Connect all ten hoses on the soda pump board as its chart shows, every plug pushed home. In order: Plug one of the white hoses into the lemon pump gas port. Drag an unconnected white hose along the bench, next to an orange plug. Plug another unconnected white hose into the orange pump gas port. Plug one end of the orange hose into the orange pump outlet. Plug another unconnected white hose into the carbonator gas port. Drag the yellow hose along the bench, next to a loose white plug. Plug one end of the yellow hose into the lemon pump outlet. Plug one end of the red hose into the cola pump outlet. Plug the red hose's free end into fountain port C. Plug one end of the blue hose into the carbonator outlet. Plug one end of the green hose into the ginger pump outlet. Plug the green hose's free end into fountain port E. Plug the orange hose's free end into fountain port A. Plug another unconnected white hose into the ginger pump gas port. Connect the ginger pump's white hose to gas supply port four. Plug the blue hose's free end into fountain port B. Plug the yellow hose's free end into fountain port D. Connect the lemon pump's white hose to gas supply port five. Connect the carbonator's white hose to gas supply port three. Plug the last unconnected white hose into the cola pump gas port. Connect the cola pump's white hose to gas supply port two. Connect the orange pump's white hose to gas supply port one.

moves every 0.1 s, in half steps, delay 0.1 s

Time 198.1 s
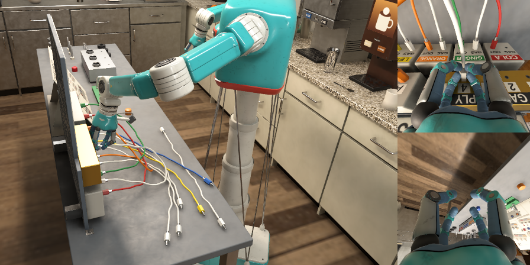C532 R503659689481597515403483485038t500475623i526500623m500526623r474500623e559604737 L426674507477597490591517461013t500511621i511500621m500485623r484500623e487593466

hold
L492494494t500481486i471500477m500533475r533500474
L498494498t500493494i486500490m500518488r519500488
L500496498t500508501i506500500m500498498r498500498
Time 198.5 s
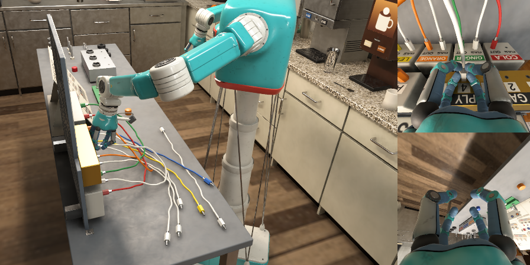C532 R503659689481597515403483485038t500475623i526500623m500526623r474500623e559604737 L427674507477597490591518461013t500511621i511500621m500484623r484500623e487593466

Lt500513502i513500502m500490500r491500500
Lt500514503i515500503m500489501r489500501
L500492500t500509502i512500502m500490502r489500501
L504480502t500503501i505500501m500492501r491500501e500480496
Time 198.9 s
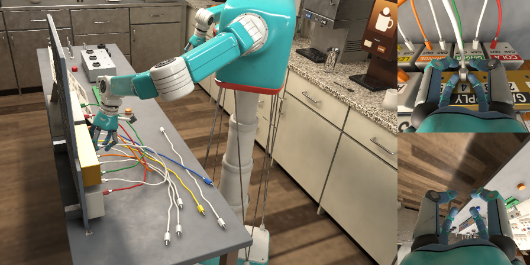C532 R503659689481597515403483485038t500475623i526500623m500526623r474500623e559604737 L427674507476596489590519462034t500525623i524500623m500477623r478500623e487593466

L514464506i501500500r493500501e504472492
L534452512500494500500t500499500i499500500m500499500r495500500
L552448517500488500500m500502500r501500500
L562466515500478500500m500503500r503500500
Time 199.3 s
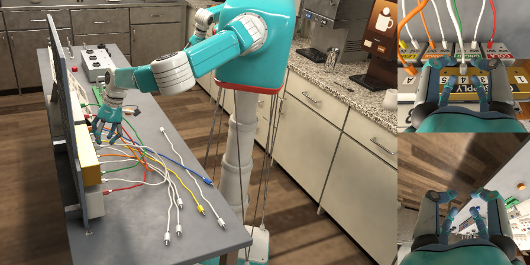C532 R502659689481597515403483485038t500475623i526500623m500526623r474500623e559604737 L432666509476596489591519464041t500526624i526500623m500471623r471500623e489588464

L568490513500468500500m500503500r504500500
L568506513500464500500
L566510511500464500500
L566510511502464498500
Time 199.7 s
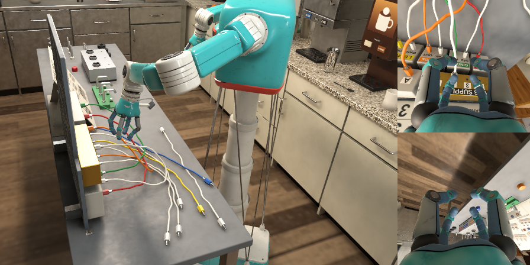C532 R502659689481597515403483485038t500475623i526500623m500526623r474500623e559604737 L446664511479596483597519486037t500525624i526500623m500475623r474500623e492587461

L566510509502462498500
L564510509500462500500
L564512511500464500500
L564514511500464500500
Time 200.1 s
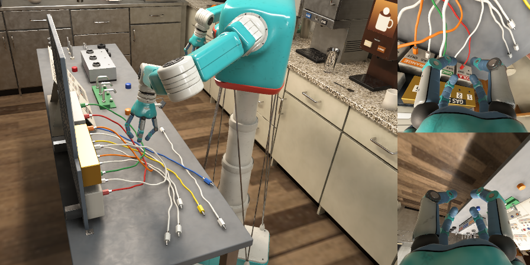C532 R502659689481597515403483485038t500475623i526500623m500526623r474500623e559604737 L460667513485597479597519514037t500525624i526500623m500475623r475500623e493590461

L562518509500462500500
L560522509500462500500e500526506
L560524509500464500500e504532506
L558524509500464500500e508534504
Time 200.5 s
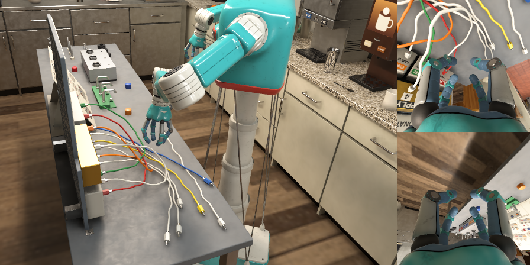C532 R502659689481597515403483485038t500475623i526500623m500526623r474500623e559604737 L474672515491597476590519540037t500525624i526500623m500475623r475500623e494596461

L558528509500462500500
L556532509500462500500
L556534509502464500500
L556536507502464500500
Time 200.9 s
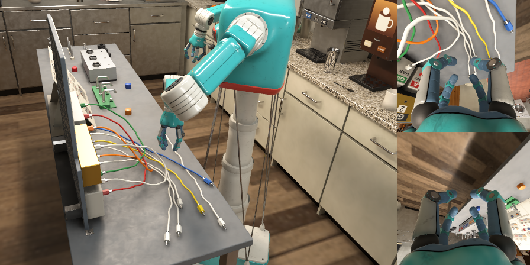C532 R502659689481597515403483485038t500475623i526500623m500526623r474500623e559604737 L486679517498597475575518564037t500525624i526500623m500475623r475500623e497604462

L556536507500464500500
L554536507500464500500
L554536509500462500500
L554536507500462500500
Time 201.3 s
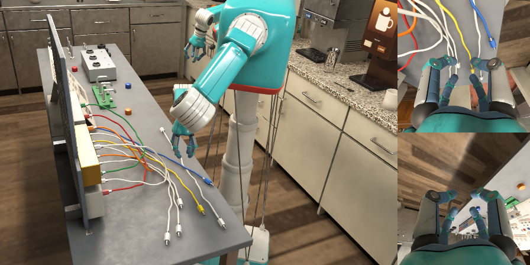C532 R502659689481597515403483485038t500475623i526500623m500526623r474500623e559604737 L498687519505597476555518582037t500525624i526500623m500475623r475500623e502613463

L554536507500464500500
L554536507500464500500
L552534507500466502500
L546532507500468502500e554534499
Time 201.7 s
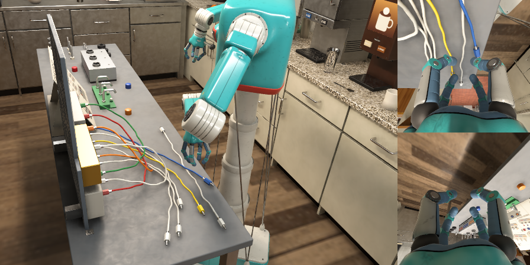C532 R502659689481597515403483485038t500475623i526500623m500526623r474500623e559604737 L511697521512597478527518595037t500525624i526500623m500475623r475500623e512623463

L540526506502474500500e560532499
L530516504502482500500e548524499
L518510502500488500500e532516502
Le516508502
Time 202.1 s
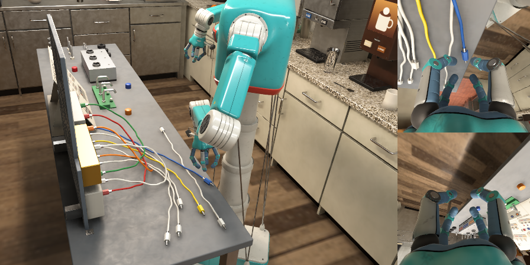C532 R503659689481597515403483485038t500475623i526500623m500526623r474500623e559604737 L518701522516597481512517598037t500525624i526500623m500475623r475500623e522628463

L502500500
hold
hold
L500512500500496500500e516510504
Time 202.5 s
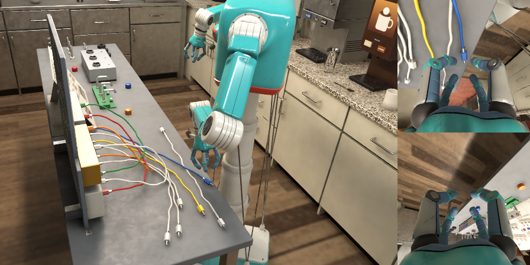C532 R502659689481597515403483485038t500475623i526500623m500526623r474500623e559604737 L518702522516597481511517598037t500525624i526500623m500475623r475500623e523629463

L500528500500492500500e532522510
L500542500500488500500e542528515
L500548500500486500500e542530519
L498544500e540528520
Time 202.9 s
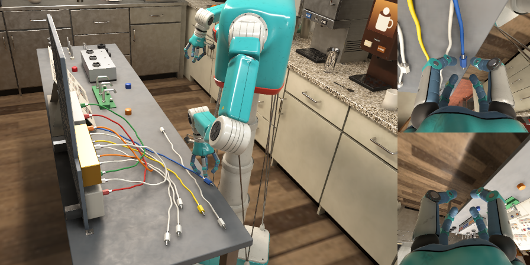C532 R502659689481597515403483485038t500475623i526500623m500526623r474500623e559604737 L518709522517597482505517598037t500525624i526500623m500475623r475500623e529633465

L500534500500496502500e536524518
L500526500e526518514
L502520500e518514512
L502510500e510508508
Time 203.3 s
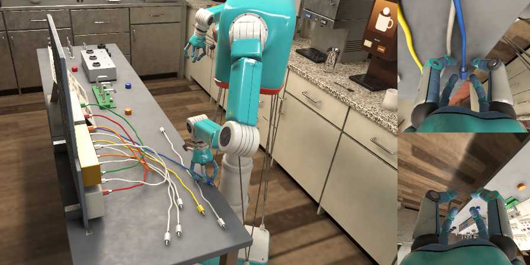C532 R503659689481597515403483485038t500475623i526500623m500526623r474500623e559604737 L517716522517597483501517599036t500524623i525500623m500475623r475500623e536638469

Lt500497501i497500501m500505500r504500500e504504504
L502508496t500497501i497500501r505500500
Lt500497501i497500501m500506500r505500500
Lt500497501i497500501m500506500r506500500
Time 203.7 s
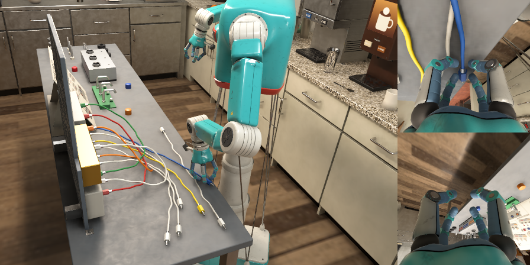C532 R502659689481597515403483485038t500475623i526500623m500526623r474500623e559604737 L517716523516597484501516599027t500519622i520500622m500478623r478500623e537639470

Lt500497501i497500501m500506500r505500500
Lt500497501i497500501m500506500r506500500
Lt500497501i497500501m500501499r501500499
Lt500502501i497500501r500500499
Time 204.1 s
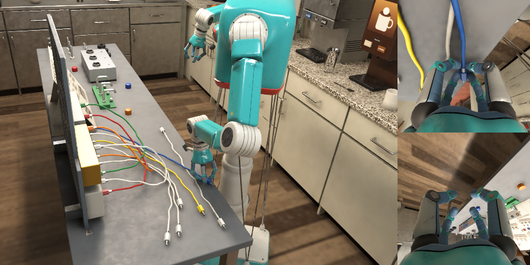C532 R503659689481597515403483485038t500475623i526500623m500526623r474500623e559604737 L517717523516597484501516599018t500514622i515500622m500482624r482500624e538639470

Li496500501
Lt500492496i488500494m500517492r516500493
Lt500482490i476500483m500530482r530500482
Lt500475483i468500472m500537471r538500471
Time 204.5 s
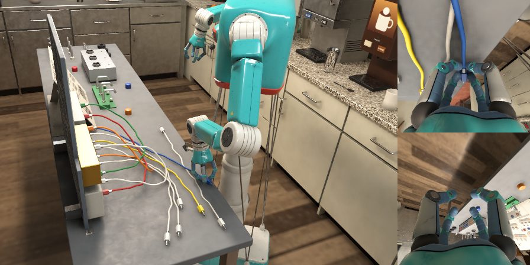C532 R502659689481597515403483485038t500475623i526500623m500526623r474500623e559604737 L517717522517597483501517599015t500513622i512500622m500485622r483500623e538639470

hold
L502502496i470500474
Lt500478484
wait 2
L502484496
L502462496500502500500
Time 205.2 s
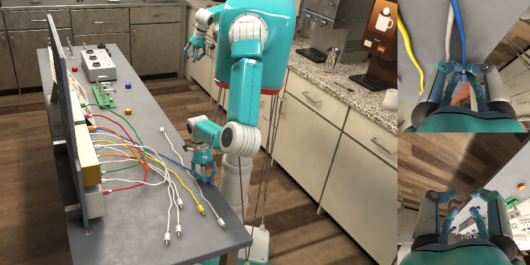C532 R502659689481597515403483485038t500475623i526500623m500526623r474500623e559604737 L517717522517597483501517599013t500511621i511500621m500485623r484500623e537639470

L500436500500510500500t500480486i472500478m500534475r534500475
L500420502500520500500t500485491i478500485m500528482r528500482
L490418504500530500500
L480426506500536498500e454482491
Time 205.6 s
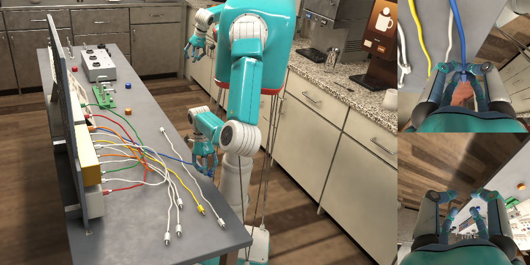C532 R503659689481597515403483485038t500475623i526500623m500526623r474500623e559604737 L517705522515597482509517598013t500511621i511500621m500485623r484500623e536635466

L466436510500538498500
L454446515500538500500
L444452519500538500500
L438454521500538500500
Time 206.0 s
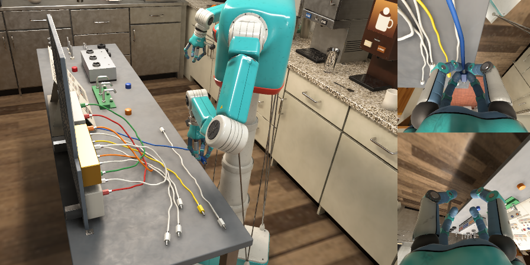C532 R502659689481597515403483485038t500475623i526500623m500526623r474500623e559604737 L510691524510597478536517592013t500511621i511500621m500485623r484500623e525633466

L436456521500536500500e422488519
L434456521500536500500e406468519
L432458521500538498500e402452517
L432460523500538498500e406444517
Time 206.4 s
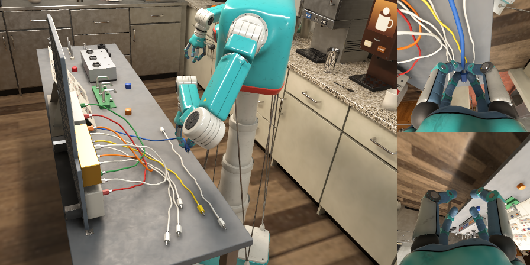C532 R503659689481597515403483485038t500475623i526500623m500526623r474500623e559604737 L496681529503597476560517578013t500511621i511500621m500485623r484500623e508629470

L430464523500538500500e418446519
L430466523500536500500e428446519
L430470521502536500500e440448519
L430472523502538500500e452456519
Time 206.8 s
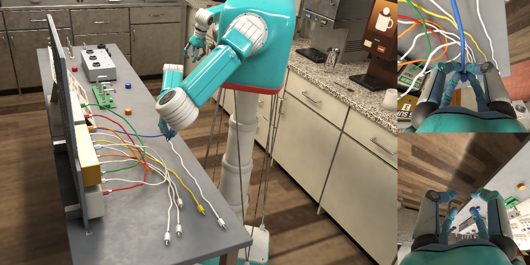C532 R502659689481597515403483485038t500475623i526500623m500526623r474500623e559604737 L481674534497597475580517558013t500511621i511500621m500485623r484500623e489617475

L428476523500538500500
L426480523500538500500
L426484525502538500500
L424484525502538500500
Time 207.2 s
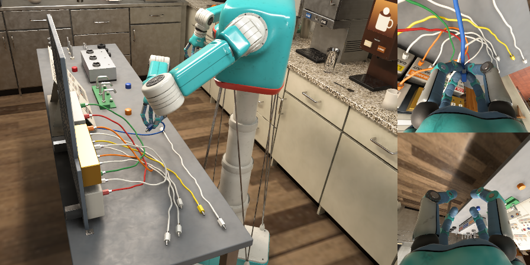C532 R502659689481597515403483485038t500475623i526500623m500526623r474500623e559604737 L465669539490597478593517532013t500512621i511500621m500485623r484500623e480610479

L424484523500538500500
L424484523500538500500
L426486523500538500500
L424486523500538500500
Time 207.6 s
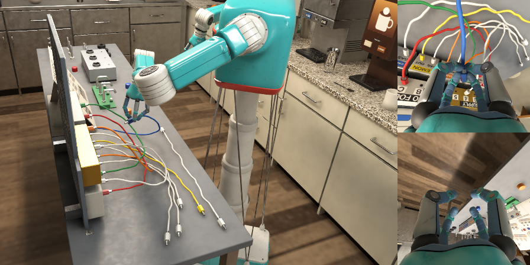C532 R502659689481597515403483485038t500475623i526500623m500526623r474500623e559604737 L448666544485597482598517505013t500512621i511500621m500485623r484500623e475606484

L424486523502538502500
L424488523502538502500
L426500519500534500500
L432514513500530500500
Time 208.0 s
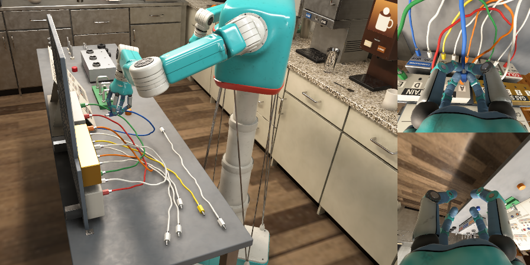C532 R502659689481597515403483485038t500475623i526500623m500526623r474500623e559604737 L431664550480597487596517477013t500512621i511500621m500485623r484500623e470602490

L448530503500518500500t500483489i477500483m500529480r530500480
L466540494500508502500t500480487i474500480m500532477r533500477
L480540492t500478485i471500476m500535473r535500473
L488530492t500483490i477500484m500529481r529500481
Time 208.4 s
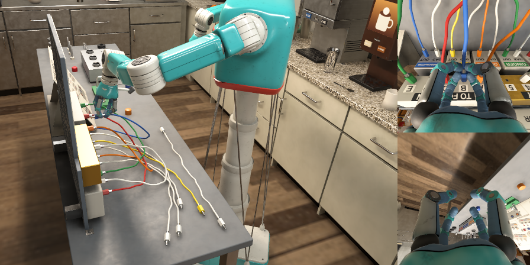C532 R502659689481597515403483485038t500475623i526500623m500526623r474500623e559604737 L419670551478597490592517463013t500511621i511500621m500485623r484500623e468604496

L494516496t500484490i478500485m500528482r528500482
hold
hold
hold
